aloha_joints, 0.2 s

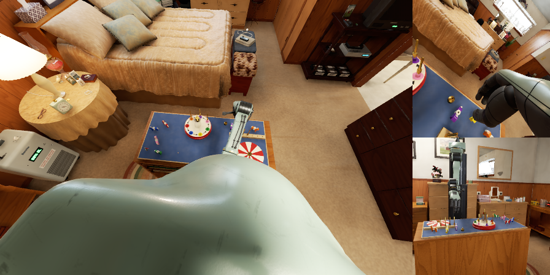R joints -2 18 92 4 -72 -15, 689 44 937, 6 -9 -99, 96 26 3, 23, tips 19 35 149, 31 77 150, 8 77 150, -13 48 80. Torso joints 732. Base. Head 21 62. Camera 69 23 1696, 45 17 -88, 37 -93 0
[-0.026, 0.319, 1.603, 0.077, -1.253, -0.269, 0.20, 0.019, 0.035, 0.149, 0.031, 0.077, 0.150, 0.008, 0.077, 0.150, -0.013, 0.048, 0.080, 0.732, 0.000, 0.000, 0.000, 0.374, 1.081]

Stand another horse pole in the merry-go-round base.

[0.075, 0.293, 1.619, 0.135, -1.241, -0.365, 0.20, 0.019, 0.036, 0.148, 0.031, 0.077, 0.150, 0.008, 0.077, 0.150, -0.013, 0.048, 0.079, 0.732, 0.000, 0.000, 0.000, 0.372, 1.081]
